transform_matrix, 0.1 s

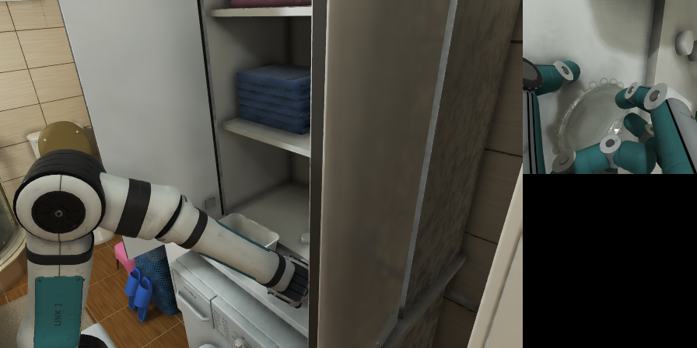R 573 -75 9, 59 38 -71, 70 -68 22, 75, tips 0 -57 146, 22 -7 146, 13 19 147, -33 46 147, 20 7 93. Camera 49 -522 660, 60 67 -44, 72 -69 -5
matrix: 0.395 0.700 0.594 0.573 0.628 -0.678 0.382 -0.075 0.671 0.222 -0.708 0.009; gripper: 0.075; thumb: 0.000 -0.057 0.146; index: 0.022 -0.007 0.146; middle: 0.013 0.019 0.147; ring: -0.033 0.046 0.147; little: 0.020 0.007 0.093

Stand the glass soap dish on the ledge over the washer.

matrix: 0.395 0.700 0.595 0.571 0.628 -0.678 0.382 -0.076 0.671 0.223 -0.708 0.019; index: 0.021 -0.007 0.146; middle: 0.013 0.018 0.147
